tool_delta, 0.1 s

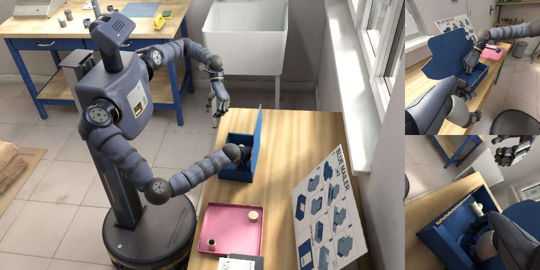R 70 1160 1113, 28 96 0, 9 -3 100, 22, tips 15 29 124, 24 66 125, 6 66 125, -10 40 64, -22 39 57. L -46 1021 1327, -44 85 -27, -65 -9 76, 32, tips 15 -23 124, 21 -70 125, 4 -71 126, -12 -71 122, -27 -73 109. Base. Camera 1961, -6 65 75, 100 9 0

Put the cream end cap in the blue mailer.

R500500499500500500501t500500500i500500500m500501500r500500502l500500502 L500500500500500500501t500500500i500500500r500500500l500501500 B500500500
